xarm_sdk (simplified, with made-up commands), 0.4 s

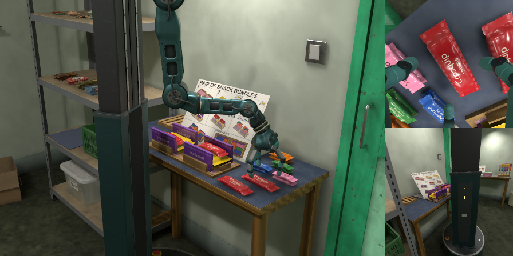R 416 75 57, 0 0 -100, -100 4 0, 101, tips 0 -59 152, 51 29 152, -51 29 152. Base. Camera 614 -1328 730, -30 89 -34, 95 32 1
arm.set_servo_cartesian([416.3, 74.8, 57.0, -179.8, -0.3, -92.6])
arm.set_gripper_position(578)
arm.move_thumb(0.0, -58.6, 152.5)
arm.move_index(50.8, 29.3, 152.5)
arm.move_middle(-50.6, 29.2, 152.5)
base.move(0.0, 0.0, 0.0)

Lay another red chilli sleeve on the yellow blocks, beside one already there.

arm.set_servo_cartesian([418.4, 74.6, 16.2, -179.9, -0.3, -92.6])
arm.set_gripper_position(414)
arm.move_thumb(0.0, -42.6, 152.5)
arm.move_index(37.1, 21.2, 152.5)
arm.move_middle(-36.9, 21.1, 152.5)
